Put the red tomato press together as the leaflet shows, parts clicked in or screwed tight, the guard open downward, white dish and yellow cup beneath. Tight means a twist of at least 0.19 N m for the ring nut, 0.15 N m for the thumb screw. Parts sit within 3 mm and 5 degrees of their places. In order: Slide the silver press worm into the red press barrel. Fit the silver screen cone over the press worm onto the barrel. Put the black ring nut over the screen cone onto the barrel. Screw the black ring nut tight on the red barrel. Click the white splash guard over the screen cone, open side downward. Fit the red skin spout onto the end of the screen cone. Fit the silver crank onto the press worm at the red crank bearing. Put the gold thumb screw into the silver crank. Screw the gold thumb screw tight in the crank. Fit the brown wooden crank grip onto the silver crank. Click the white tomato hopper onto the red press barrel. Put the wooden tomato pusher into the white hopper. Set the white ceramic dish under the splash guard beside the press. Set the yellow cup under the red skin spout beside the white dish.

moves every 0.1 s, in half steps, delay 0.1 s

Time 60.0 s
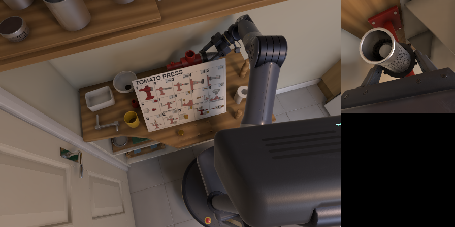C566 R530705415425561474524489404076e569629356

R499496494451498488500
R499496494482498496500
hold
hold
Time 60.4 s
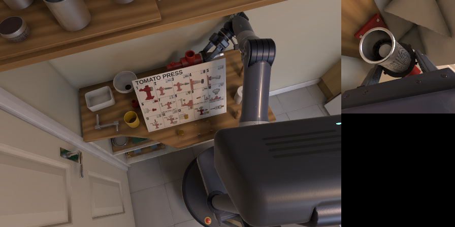C566 R530705415431554452521451415076e567641365

R498498496535500509520
R498498498573500519500
R500498498588498522500
R502500502588498522500
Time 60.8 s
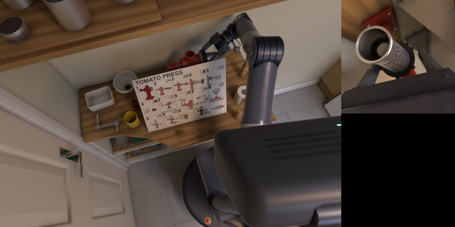C566 R530705415425560472524486404095e568632358

R502498502586500522500
R502498500587500520500
R502498500589500520500
R500498500590500522500
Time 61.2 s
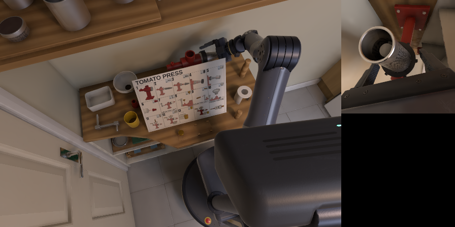C566 R530705415416554507522545413096e571619346

R500496500590500522500
R500496500588500522500
R502496502590500522500
R502496502585502520460
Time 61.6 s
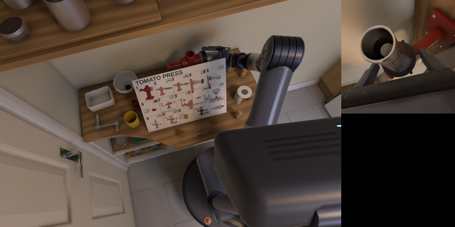C566 R530705416409519536508595469096e575621348

R500496500553502513460
R500498498520500506460
R500498496504500502460
R500494498500500500460
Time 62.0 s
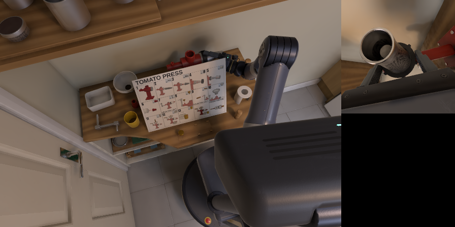C566 R530705416408500540500600500077e577629355

R500494498500500500490
R500494498494500499490
R498496498465498493490
R498496498431498484500
